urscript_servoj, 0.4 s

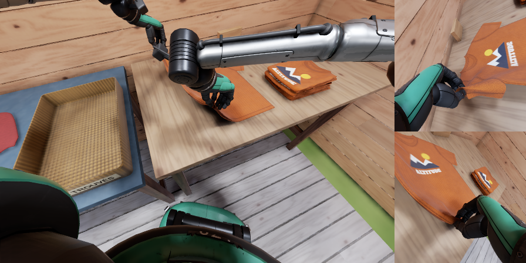R joints 111 10 -98 104 67 -103 122, 468 41 912, 0 -1 -100, 85 -52 1, 0, tips 17 46 122, 22 59 125, 4 56 124, -12 53 122, -27 55 109. L joints -53 142 47 58 135 -44 -23, 709 299 949, 1 0 -100, -90 43 -1, 0, tips 16 -45 122, 20 -59 125, 4 -56 124, -12 -53 121, -28 -55 109. Torso joints 189. Base. Head 11 46. Camera 160 16 1221, 53 14 -84, 20 -98 -4
servoj([1.9372, 0.1704, -1.7061, 1.8072, 1.1699, -1.8004, 2.1356]) # right
rq_move(255) # right
set_thumb([0.017, 0.046, 0.122]) # right
set_index([0.022, 0.059, 0.125]) # right
set_middle([0.004, 0.056, 0.124]) # right
set_ring([-0.012, 0.053, 0.122]) # right
set_little([-0.027, 0.055, 0.109]) # right
servoj([-0.9324, 2.4731, 0.8180, 1.0157, 2.3565, -0.7620, -0.4022]) # left
rq_move(255) # left
set_thumb([0.016, -0.045, 0.122]) # left
set_index([0.020, -0.059, 0.125]) # left
set_middle([0.004, -0.056, 0.124]) # left
set_ring([-0.012, -0.053, 0.121]) # left
set_little([-0.028, -0.055, 0.109]) # left
set_torso([0.189])
set_base([0.000, 0.000, 0.0000])
set_head([0.2004, 0.8010])

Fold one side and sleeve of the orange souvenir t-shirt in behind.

servoj([2.0931, 0.2945, -1.7092, 1.9262, 1.2263, -1.7518, 1.9944]) # right
set_thumb([0.019, 0.070, 0.109]) # right
set_index([0.020, 0.042, 0.118]) # right
set_middle([0.004, 0.050, 0.121]) # right
set_ring([-0.012, 0.054, 0.122]) # right
servoj([-0.7196, 2.4222, 0.7695, 1.2001, 2.2298, -0.7654, -0.1082]) # left
set_thumb([0.019, -0.068, 0.110]) # left
set_index([0.020, -0.042, 0.119]) # left
set_middle([0.004, -0.049, 0.121]) # left
set_base([0.000, 0.000, 0.0001])
